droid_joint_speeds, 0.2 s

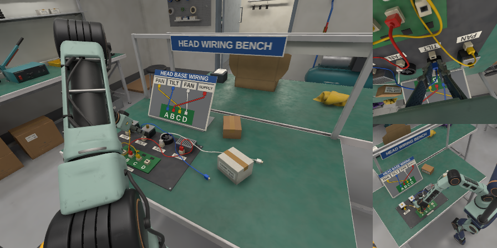R joints -46 51 15 94 -80 41 118, 493 449 871, 61 1 -79, -2 100 0, 17. Torso joints 370. Base. Camera -6 -178 1408, 69 46 -56, 51 -86 -8

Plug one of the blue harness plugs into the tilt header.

[-0.02, 0.06, -0.03, -0.03, -0.04, 0.00, 0.06, 1.00, 0.000, 0.000, 0.000, 0.00]
